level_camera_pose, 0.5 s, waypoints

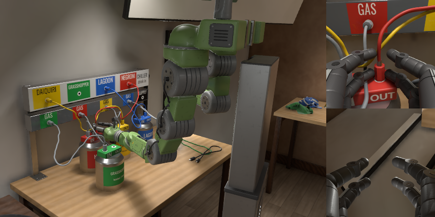R 118 233 1824, 7 53 84, -65 66 -37, 35, tips 18 -25 147, 18 25 147, -18 25 146, -18 -25 147. L -318 550 1464, -79 -2 61, 61 6 79, 14, tips 18 16 146, 18 -14 146, -18 -17 148, -18 15 147. Base. Camera 767, 1 28 96, 100 -4 0
R529558706507553584435566463035t500500500i500500500m500500500r500500500 L421637616421498561561506579014t500500500i500500500m500500500r500500500 B500500500

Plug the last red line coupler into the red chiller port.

R530558706506553584435566463035 L432636607421498561561506579020t500502500i500495500m500498499r500505500
